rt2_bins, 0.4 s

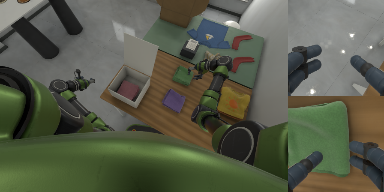R 599 -291 65, 7 18 -98, -32 -93 -19, 37, tips 0 -27 145, 12 26 147, -12 26 147. L 409 457 135, 63 27 -73, 22 -96 -17, 40, tips 0 29 146, 12 -28 146, -12 -28 147. Base. Camera 88 8 821, 35 5 -93, 15 -99 0

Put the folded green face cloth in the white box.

0 128 127 112 130 128 128 182 128 128 128 128 128 128 128 128 128 128 128 128 128 128 128 174 128 128 128 128 128 128 128 128 128 128 128 128
